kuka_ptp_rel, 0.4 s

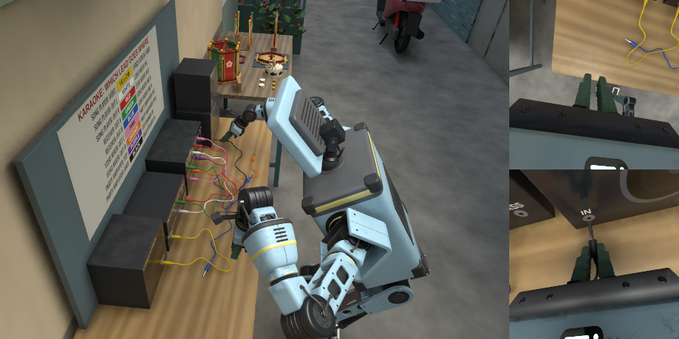R joints 130 80 -111 79 96 -38 -4, 589 -616 822, 62 0 -79, 0 -100 0, 13. L joints 144 70 -73 124 107 -109 58, 405 326 1058, 23 0 -97, 1 -100 0, 12. Torso joints 322. Base. Camera 311 1086 1934, 5 -80 -60, -99 -10 4

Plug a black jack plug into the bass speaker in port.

R: PTP_REL {A1 -0.30, A2 -0.81, A3 0.28, A4 -1.22, A5 0.78, A6 -0.11, A7 -0.70}
R: GRIP(0.0)
L: PTP_REL {A1 -0.03, A2 -0.02, A3 -0.03, A4 -0.06, A5 -0.04, A6 0.02, A7 -0.04}
